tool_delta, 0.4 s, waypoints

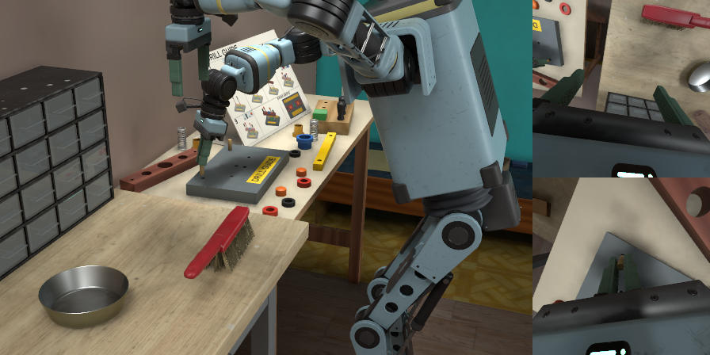R -172 696 1716, -24 96 -11, -40 0 92, 11. L -152 382 1358, 0 100 0, -35 0 -94, 110. Base. Camera 786, 0 40 92, 100 0 0

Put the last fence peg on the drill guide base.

R496501513499499500495 L500500500
